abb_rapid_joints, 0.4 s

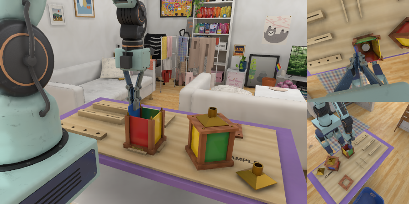R joints -2 19 -1 123 1 38 0, 421 8 151, 0 0 -100, 1 -100 0, 2. Torso joints 403. Base. Camera -166 -337 406, 85 40 -34, 42 -91 0
MoveAbsJ [-2.1,19.1,-1.3,123.2,1.1,37.7,-0.4], vmax, fine, tool0;
g_MoveTo 1.7;
Set_torso [403.2];
Set_base [0.0,0.0,0.0];

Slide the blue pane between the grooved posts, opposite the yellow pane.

MoveAbsJ [-2.0,23.0,-1.2,124.1,1.2,32.7,-0.6], vmax, fine, tool0;
g_MoveTo 0.0;
